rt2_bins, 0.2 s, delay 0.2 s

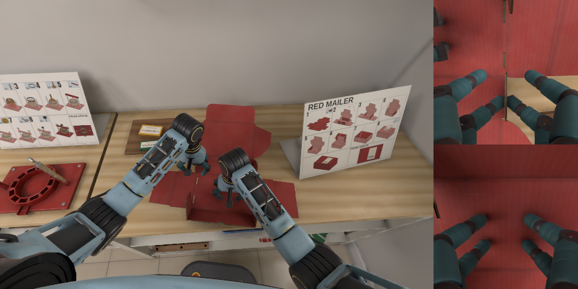R 396 -10 17, 0 0 -100, -1 100 0, 44, tips 19 -31 131, 19 30 131, -19 29 131, -19 -28 131. L 458 120 74, 1 0 -100, 0 100 0, 45, tips 18 30 131, 19 -31 131, -19 -7 129, -19 7 129. Base. Head 6 54. Camera 124 8 689, 59 6 -81, 10 -99 0

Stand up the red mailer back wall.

0 128 128 128 128 128 128 136 128 128 128 128 128 128 128 128 128 128 128 128 116 128 121 128 128 128 154 128 128 128 128 128 128 128 128 128 128 128 128 128 128 128 128 128
